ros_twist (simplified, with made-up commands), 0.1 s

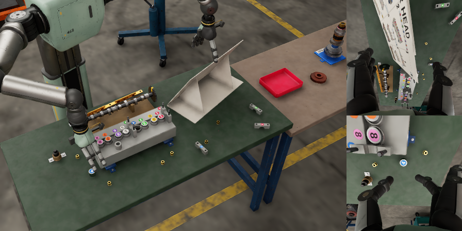R 521 -301 142, 2 0 -100, 99 -11 2, 48, tips 0 -34 145, 23 99 132, 0 32 147, -23 102 129. L 564 392 323, 1 0 -100, 97 -24 1, 126, tips 0 76 145, 23 -74 147, 0 -74 147, -23 -74 147. Base. Camera 1505 -796 1438, -49 50 -72, 72 70 0

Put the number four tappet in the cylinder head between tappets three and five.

right_twist: {linear: {x: 0.001, y: 0.000, z: -0.079}, angular: {x: 0.07, y: 0.02, z: -0.64}}
right_gripper: {position: 0.049}
right_thumb: {thumb_x: 0.000, thumb_y: 0.000, thumb_z: 0.000}
right_index: {index_x: 0.000, index_y: -0.012, index_z: 0.013}
right_middle: {middle_x: 0.000, middle_y: 0.000, middle_z: 0.000}
right_ring: {ring_x: 0.000, ring_y: 0.000, ring_z: 0.000}
left_twist: {linear: {x: 0.000, y: 0.000, z: 0.000}, angular: {x: 0.00, y: 0.00, z: 0.00}}
left_gripper: {position: 0.126}
left_thumb: {thumb_x: 0.000, thumb_y: 0.000, thumb_z: 0.000}
left_index: {index_x: 0.000, index_y: 0.000, index_z: 0.000}
left_middle: {middle_x: 0.000, middle_y: 0.000, middle_z: 0.000}
left_ring: {ring_x: 0.000, ring_y: 0.000, ring_z: 0.000}
cmd_vel: {linear: {x: 0.000, y: 0.000}, angular: {z: 0.00}}
